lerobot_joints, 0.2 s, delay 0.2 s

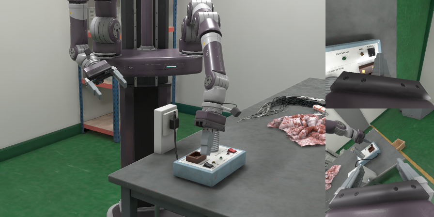R joints 35 -3 65 118 -69 -60 -160, 374 -188 248, 72 49 -50, 39 -87 -29, 94. L joints -6 60 29 45 -151 -24 10, 657 85 104, 38 -24 -90, 40 -83 39, 0. Torso joints 753. Camera 1924 -274 615, -95 17 -27, 17 99 1
{"right_j1.pos": 35.1, "right_j2.pos": -3.2, "right_j3.pos": 64.8, "right_j4.pos": 117.7, "right_j5.pos": -69.5, "right_j6.pos": -60.0, "right_j7.pos": -160.1, "right_grip.pos": 100, "left_j1.pos": -5.6, "left_j2.pos": 60.3, "left_j3.pos": 29.4, "left_j4.pos": 44.9, "left_j5.pos": -151.0, "left_j6.pos": -24.1, "left_j7.pos": 9.8, "left_grip.pos": 0, "t1.pos": 753.5}

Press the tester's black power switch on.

{"right_j1.pos": 35.1, "right_j2.pos": -3.1, "right_j3.pos": 64.8, "right_j4.pos": 117.6, "right_j5.pos": -69.5, "right_j6.pos": -60.0, "right_j7.pos": -160.0, "right_grip.pos": 100, "left_j1.pos": -5.6, "left_j2.pos": 61.0, "left_j3.pos": 28.9, "left_j4.pos": 44.8, "left_j5.pos": -152.0, "left_j6.pos": -24.0, "left_j7.pos": 10.5, "left_grip.pos": 0, "t1.pos": 753.5}
